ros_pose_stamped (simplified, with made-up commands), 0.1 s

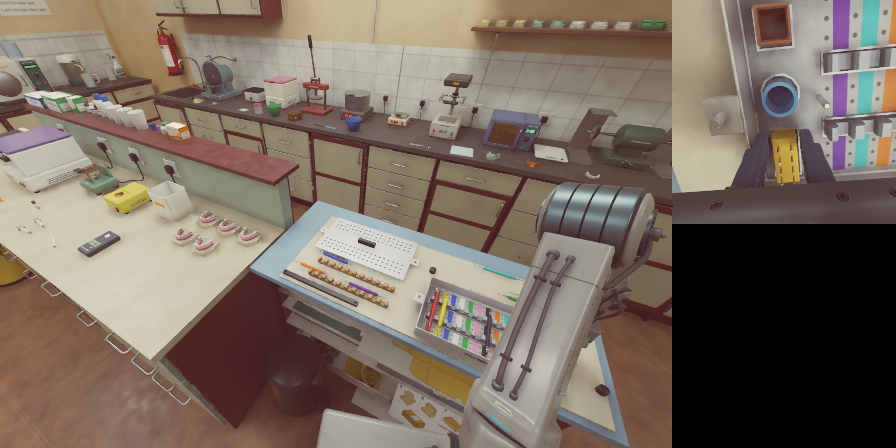R 441 -329 38, 0 1 -100, 31 95 1, 30. Base. Camera 8 165 725, 75 14 -64, 18 -98 0
pose: {position: {x: 0.4407, y: -0.3294, z: 0.0375}, orientation: {x: 0.157, y: 0.988, z: 0.003, w: 0.001}}
gripper: {position: 0.0300}
base: {forward: 0.0000, left: 0.0000, turn_left: 0.000}

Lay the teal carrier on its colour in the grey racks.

pose: {position: {x: 0.4408, y: -0.3294, z: 0.0576}, orientation: {x: 0.156, y: 0.988, z: 0.003, w: 0.001}}
